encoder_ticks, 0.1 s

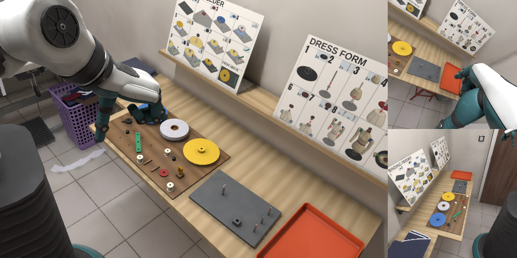R joints 41 123 128 119 -74 32, 297 -367 571, 0 0 -100, 100 0 0, 72, tips 15 -12 123, 15 105 124, 6 44 76, -10 40 71, -22 39 64. Torso joints 435. Base. Camera 142 -744 919, 45 60 -66, 83 -55 8
2518,3446,3501,3404,1205,2413,72,15,-12,123,15,105,124,6,44,76,-10,40,71,-22,39,64,435,0,0,2048

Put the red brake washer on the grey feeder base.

2517,3447,3501,3404,1206,2413,72,15,-12,123,16,106,124,6,44,75,-10,40,66,-21,39,60,435,0,0,2048
